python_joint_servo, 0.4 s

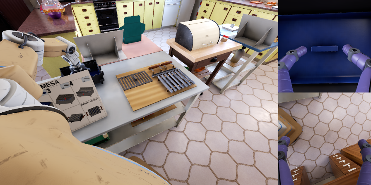R joints 37 127 15 137 -69 47 -162, 247 -375 434, 42 11 -90, 64 -74 21, 126, tips 0 -74 146, 0 74 147. L joints 90 70 -123 51 -46 1 -128, 362 762 85, 19 38 -91, 89 -45 0, 68, tips 0 43 146, 0 -42 146. Torso joints 544. Base. Head 34 49. Camera 81 46 610, 54 37 -75, 56 -83 0
right.servo_j([0.643, 2.217, 0.271, 2.398, -1.204, 0.823, -2.835])
right.gripper.move(0.126)
right.move_thumb(0.000, -0.074, 0.146)
right.move_index(0.000, 0.074, 0.147)
left.servo_j([1.570, 1.217, -2.153, 0.889, -0.806, 0.012, -2.226])
left.gripper.move(0.068)
left.move_thumb(0.000, 0.043, 0.146)
left.move_index(0.000, -0.042, 0.146)
torso.move(0.544)
base.move(0.000, 0.000, 0.000)
head.move(0.600, 0.850)

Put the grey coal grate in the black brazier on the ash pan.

right.servo_j([0.642, 2.217, 0.271, 2.397, -1.203, 0.823, -2.835])
left.servo_j([1.814, 1.281, -2.125, 0.960, -1.028, -0.077, -2.327])
left.gripper.move(0.069)
